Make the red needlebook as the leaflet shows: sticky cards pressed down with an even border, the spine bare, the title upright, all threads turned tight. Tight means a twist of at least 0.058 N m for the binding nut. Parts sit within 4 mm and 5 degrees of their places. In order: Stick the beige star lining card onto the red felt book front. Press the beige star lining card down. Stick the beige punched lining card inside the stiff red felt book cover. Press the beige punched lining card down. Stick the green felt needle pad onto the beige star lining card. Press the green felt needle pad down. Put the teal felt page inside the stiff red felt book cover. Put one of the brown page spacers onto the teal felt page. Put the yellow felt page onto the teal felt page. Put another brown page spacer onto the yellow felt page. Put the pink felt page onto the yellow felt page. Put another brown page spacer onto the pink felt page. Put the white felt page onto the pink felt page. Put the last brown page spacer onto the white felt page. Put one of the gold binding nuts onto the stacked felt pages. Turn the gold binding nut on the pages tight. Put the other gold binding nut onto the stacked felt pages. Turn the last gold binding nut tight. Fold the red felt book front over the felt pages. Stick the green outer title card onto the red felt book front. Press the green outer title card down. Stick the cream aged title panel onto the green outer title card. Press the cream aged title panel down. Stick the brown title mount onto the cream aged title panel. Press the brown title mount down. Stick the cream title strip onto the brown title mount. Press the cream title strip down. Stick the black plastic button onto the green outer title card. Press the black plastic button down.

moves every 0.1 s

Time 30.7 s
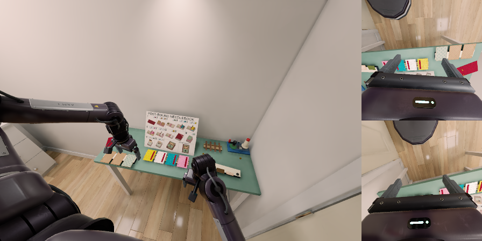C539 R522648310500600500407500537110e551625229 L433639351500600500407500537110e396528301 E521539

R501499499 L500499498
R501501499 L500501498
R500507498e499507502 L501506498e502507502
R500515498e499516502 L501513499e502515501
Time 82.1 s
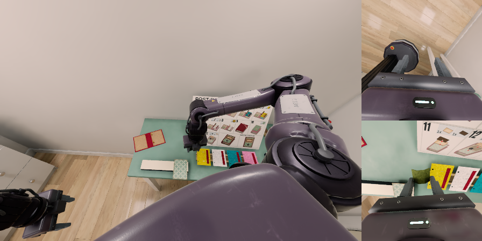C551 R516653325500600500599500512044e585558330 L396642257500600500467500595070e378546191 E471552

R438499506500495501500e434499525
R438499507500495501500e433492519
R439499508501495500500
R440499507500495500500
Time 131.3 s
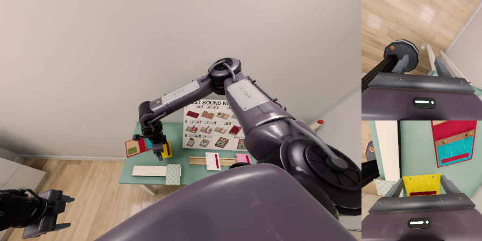C551 R472653327501600499479501598097e536550339 L397641257500600500467500594070e378546191 E471552

R456500535501492501500
R459501535501492501500
R466506530501493501500
R474512524501495500500
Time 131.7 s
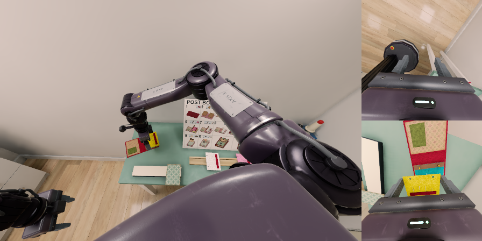C551 R455654340500600499468501595097e520552334 L397641257500600500467500595070e378546191 E471552

R487515514500497500500
R498515504
R502509501
hold
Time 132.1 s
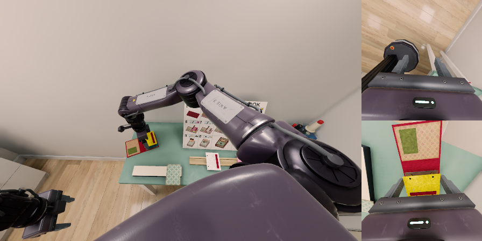C551 R450660345500600499464501593097e514556330 L397641257500600500467500594070e379546191 E471552

hold
hold
hold
hold
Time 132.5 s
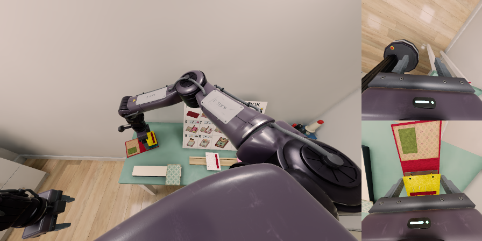C551 R450660345500600499465501593097e514556330 L397641257500600500467500595070e379546191 E471552

R502499499
R503499499
hold
hold
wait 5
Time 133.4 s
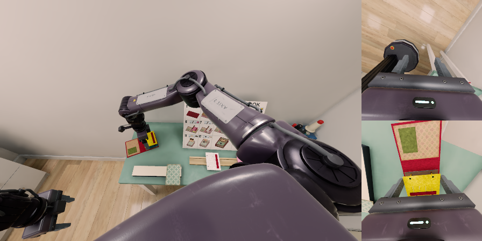C551 R450660345500600499465501594097e514556331 L397641257500600500467500595070e379546191 E471552

R501502499
R501504499501500501500
R502503499
R502502499
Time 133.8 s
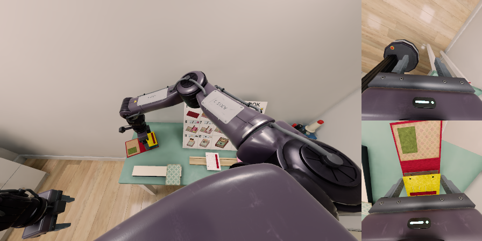C551 R450662345500600500465500594097e515556331 L397641257500600500467500595070e379546191 E471552

R502503499
R501503499
R502503500
R501502499
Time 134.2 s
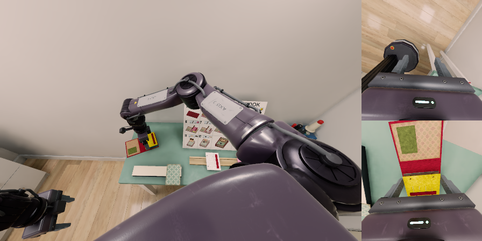C551 R450663345500600500465500593097e514557330 L397641257500600500467500595070e379546191 E471552

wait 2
R502499500
hold
R502501500
R501506499
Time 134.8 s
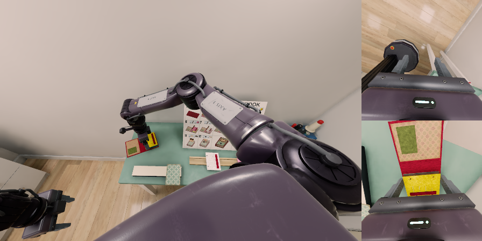C551 R450664345500600500465500594097e514558330 L397641257500600500467500595070e378546191 E471552

R501507499500500500510
R501503499500500500507
hold
hold
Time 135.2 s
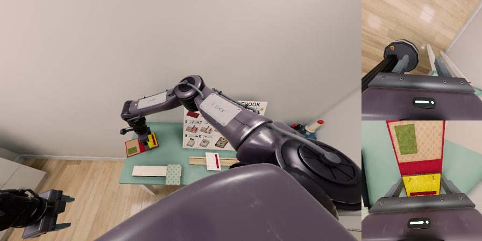C551 R450666345500600500465500594097e513559329 L397641257500600500467500595070e379546191 E471552

hold
hold
hold
hold
R502486500
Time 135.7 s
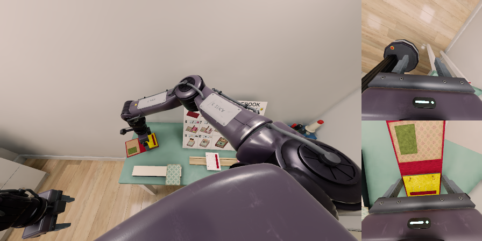C551 R450665345500600500465500593104e513559330 L397641257500600500467500595070e379546191 E471552

R504473498500501500500
R515469490500507500500
R529472480500514500504
R541483472500520500500
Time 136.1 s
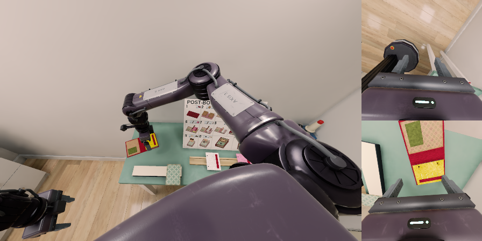C551 R458653339500600501479499598104e523552335 L397641257500600500467500595070e379546191 E471552

R548494467500525500500
R552500466499527500500e544503510
R553500468499527500500
R555500472499527499500
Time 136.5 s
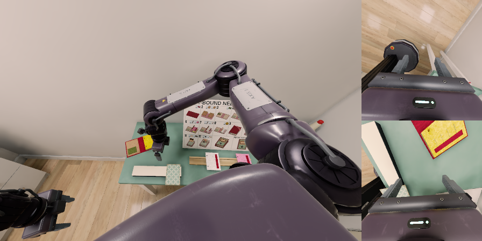C551 R481652324499600500520500598108e544553340 L397641257500600500467500595070e378546191 E471552

R557500476499527499500
R559500482500527500500
R561500488500527500500
R561500493500526500500
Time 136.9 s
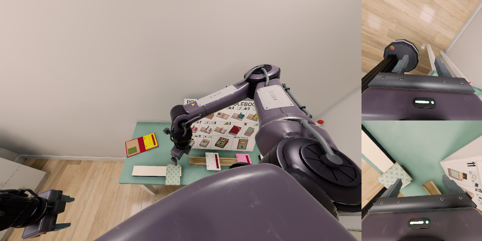C551 R507652317499600501558500581108e568555337 L397641257500600500467500595070e378546191 E471552

R562500496499526499500
R562500497499526499500
R561500497500526500500
R562500497500526500500
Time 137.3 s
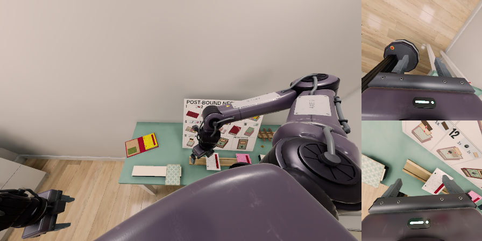C551 R534653316499600500586501551108e598553322 L396641257500600500467500594070e378546191 E471552

R563500497500526499500
R562500497500526499500
R562500498500526500500e539490426
R561500498500526500500e529492427
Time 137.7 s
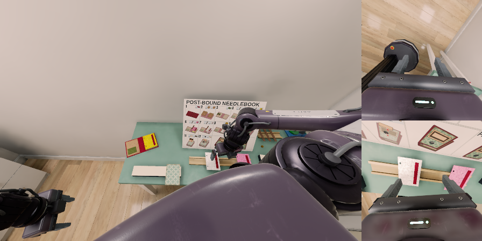C551 R561653315499600500599501513108e619549291 L396642258500600500467500594070e377546191 E471552

R561500497500526500500e518492432
R562500497500526499500e509492439
R561499497500526499500e503493448
R561499497500527500500e499492455
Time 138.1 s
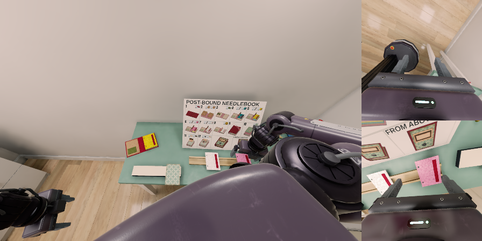C551 R588653313499600500596500473108e624546264 L396641258500600500467500594070e377546192 E471552

R561500497500526500500e497494466
R562500499500526499500e497498475
R561499502500528499500e498500485
R556499513500531500500e501504500
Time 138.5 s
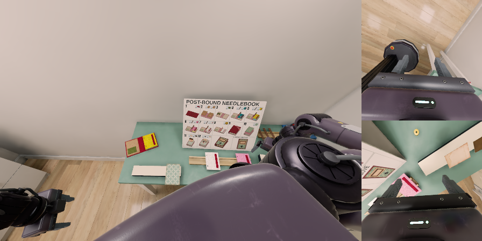C551 R615653314499600500576500435108e623544252 L396641258500600500467500594070e377546192 E471552

R551500526500533500500e503510516 Le499500500
R540501540500532499500e504514534
R528500551500531499500
R516498557500529499500
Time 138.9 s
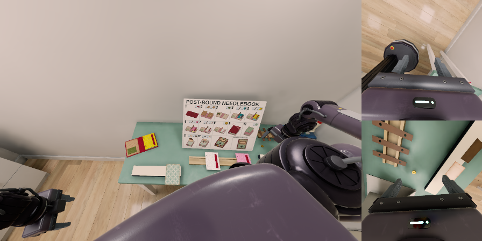C551 R631653333499600500536500407108e624549265 L396641258500600500467500595070e377546192 E471552

R509499558500527499500
R506499554500524499500
R506500546501520500500
R504504530501513500500
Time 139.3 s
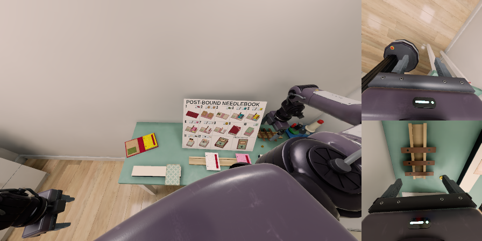C551 R634653354499600500505500400108e620551289 L396641257500600500467500595070e377546191 E471552

R502506514501507499500
R501504505
hold
R500499498500500500500
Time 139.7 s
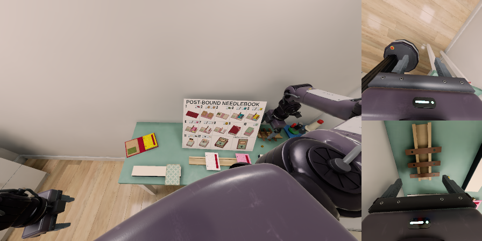C551 R635655358500600500498500400108e618551294 L396641257500600500467500595070e377547191 E471552

hold
R500501499
R499508496
R498515494500501500500
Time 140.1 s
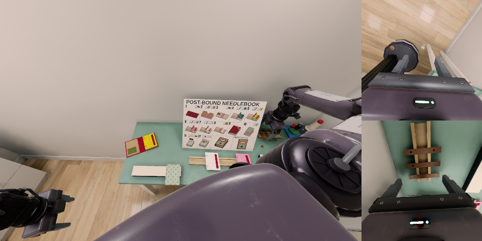C551 R635657358500600500498500400108e618551295 L396641257500600500467500594070e377546191 E471552

R498517494
R498514496
R499511497
R500508498
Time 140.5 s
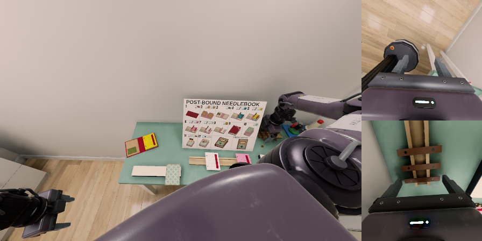C551 R634665356500600500497500400108e617551297 L396641257500600500467500595070e377546191 E471552

R500504499
R499500499
hold
R499499498500500500484
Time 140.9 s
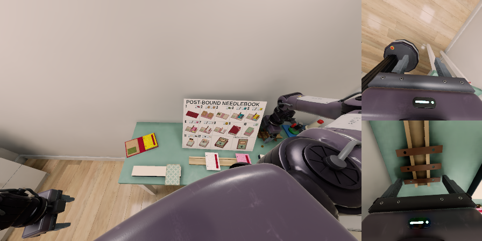C551 R634665356500600500497500400108e616551298 L396641257500600500467500595070e377546191 E471552

hold
R500499499
hold
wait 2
R500498498500500500493
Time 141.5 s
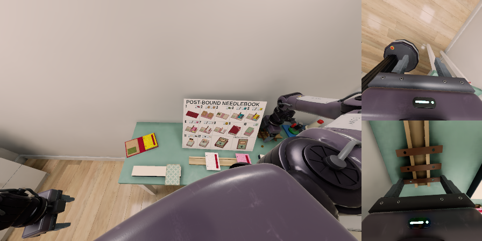C551 R634666356500600500497500400098e616551298 L396641257500600500467500594070e377546191 E471552

hold
R499499499
hold
hold
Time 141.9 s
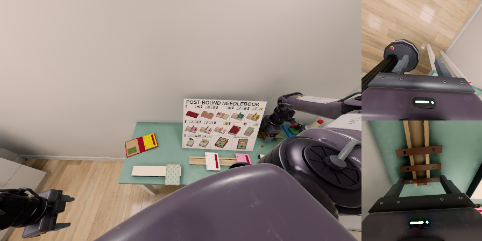C551 R634665356500600500497500400098e616551298 L396641257500600500467500594070e377546191 E471552

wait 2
R499499499
R498499499
hold
R499498498
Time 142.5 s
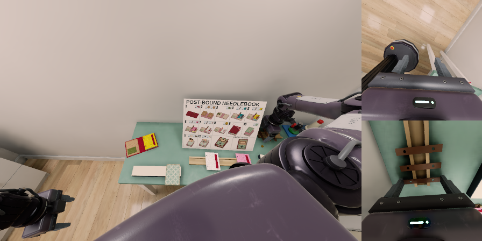C551 R634666356500600500497500400098e616551298 L396641257500600500467500595070e377546191 E471552

hold
hold
R500486499e504496495
R499473497e507494486
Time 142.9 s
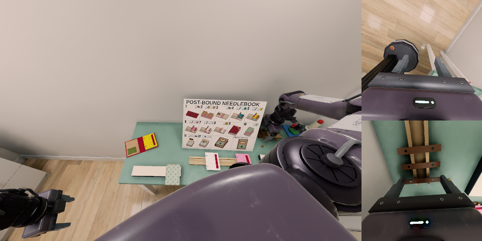C551 R633661356500600500497500400098e617551296 L396641257500600500467500594070e377547191 E471552

R498470480500499500500
R495473463500498500500
R494484449500498500500
R492495441500497500500
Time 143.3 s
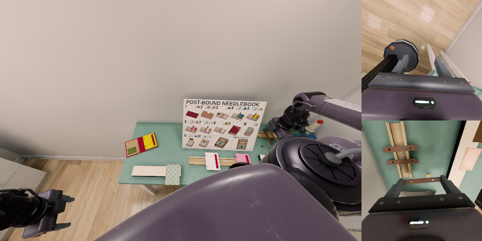C551 R631653339500600500500500400098e623547278 L396641257500600500467500594070e377547191 E471552

R487499440500497500500e505492444
R479499443500497500500e500494447
R466500453500496501500e497494459
R454500464499496501500e497494472
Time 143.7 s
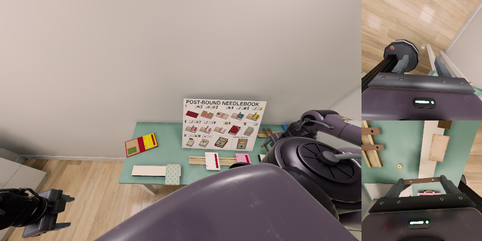C551 R619653316500600500506500400098e623544255 L396641258500600500467500594070e377547192 E471552

R445500479499497500500e498499490 Le499498500
R440500491500497500500e501504507
R439500498500496501500e503508519
R438499501500497501500e504508531
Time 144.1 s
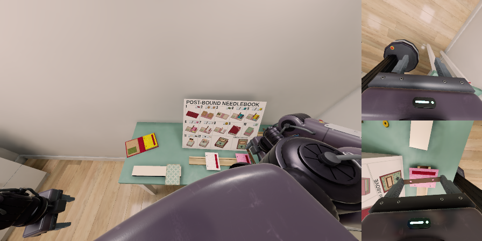C551 R596653313500600500510500401098e623545256 L396642258500600500467500595070e377546192 E471552

R439500501500497500500e503510540
R439500502500497500500e499511551
R439500502500497501500e494509560
R438499501500497501500e486507569
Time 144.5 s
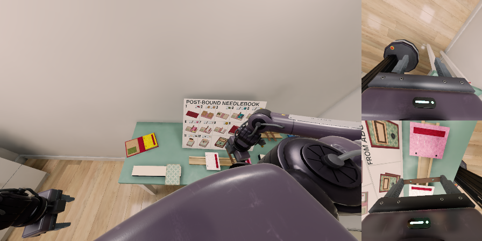C551 R565653314500600500515500401098e623549278 L396641258500600500467500594070e377546192 E471552

R439499501500497501500e475505576
R439500502500497500500e462504580
R438500500499497500500e450504579
R438499501500497501500e441501569
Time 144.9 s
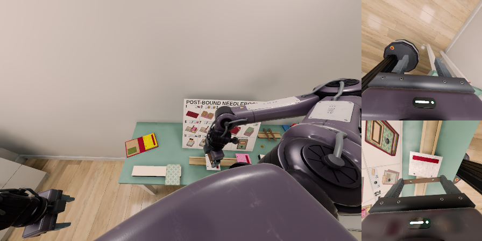C551 R538653315500600500520500402098e607551313 L396641258500600500467500595070e377546191 E471552

R439499502500497501500
R439499500500497500500
R438499501500497500500
R439499502500497501500
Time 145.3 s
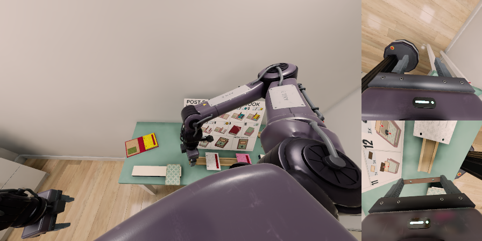C551 R510652317501600500524500403098e578552334 L396641257500600500467500595070e378546191 E471552

R439499504500497501500e436502517
R440500507500497501500e437501510
R442500513500497500500
R443499518500497500500
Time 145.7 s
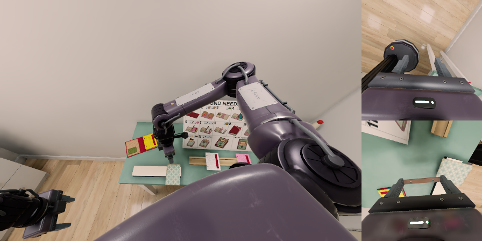C551 R484653322501600500529500404098e551554340 L397642257500600500467500595070e378546191 E471552

R445499523500497501500
R447499528500497501500
R449499532501497501500
R451500533501497501500e451500486
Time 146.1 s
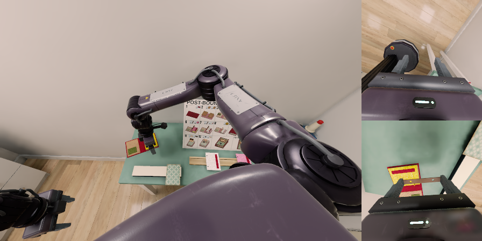C551 R460653335501600499533499406098e530555337 L397642257500600500467500595070e378546191 E471552

R457506530501497501500e454501482
R465511525501498501500e459508480
R481515514
R496516505
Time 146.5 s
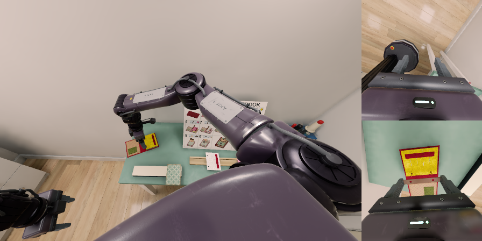C551 R447658344500600500536500407098e514557330 L397642257500600500467500594070e379546191 E471552

R504510501
hold
hold
R501500499
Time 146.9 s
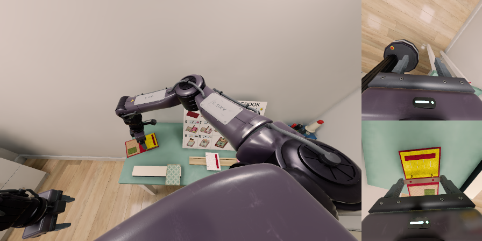C551 R447660344500600500536500407098e513559329 L397641257500600500467500595070e378546191 E471552

hold
R503501500
R505502501
R506503501
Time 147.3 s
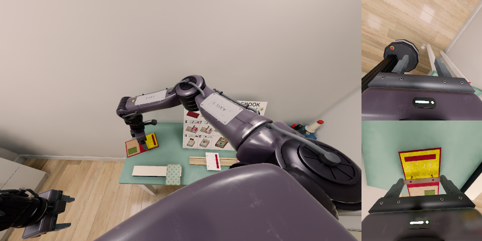C551 R448661344500600500536500407098e513559330 L397641257500600500467500594070e379546191 E471552

R504503500
R502503499
R502502499
R502502500
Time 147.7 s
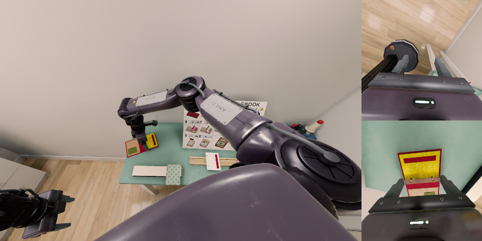C551 R448663344500600500536500407098e514560330 L397642257500600500467500595070e379546191 E471552

R502502500
R501503499
hold
hold
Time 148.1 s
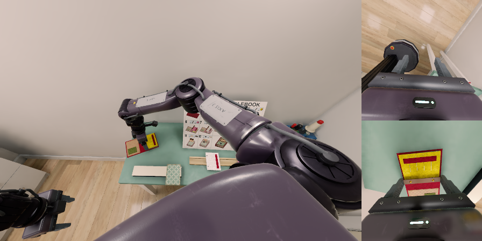C551 R448664344500600500536500407098e513561329 L397641257500600500467500595070e379546191 E471552

hold
hold
R502499500
R503499500
R504499500
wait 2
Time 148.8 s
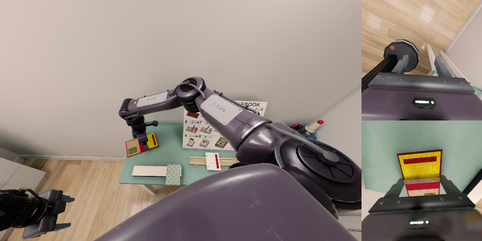C551 R449664344500600500536500407098e514561330 L397641257500600500467500595070e378546191 E471552

hold
R501503499
R501506499500500500510
R502505499500500500507
